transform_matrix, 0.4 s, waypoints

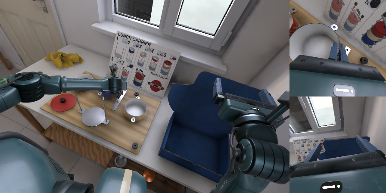R 385 -474 1157, 98 -19 -7, -19 -98 9, 110. L 639 -46 807, 69 15 -71, 21 -98 0, 7. Base. Camera 74 -215 1387, 67 -1 -74, 15 -98 14
right matrix: 0.086 -0.186 0.979 0.385 0.074 -0.979 -0.193 -0.474 0.994 0.089 -0.070 1.157; gripper: 0.110
left matrix: 0.694 0.211 0.688 0.639 0.149 -0.977 0.150 -0.046 0.704 -0.002 -0.710 0.807; gripper: 0.007
base: 0.000 0.000 0.000

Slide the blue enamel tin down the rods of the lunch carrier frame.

right matrix: 0.086 -0.186 0.979 0.384 0.074 -0.979 -0.193 -0.474 0.994 0.089 -0.070 1.158
left matrix: 0.703 -0.165 0.692 0.617 -0.121 -0.986 -0.113 -0.045 0.701 -0.005 -0.713 0.914; gripper: 0.000
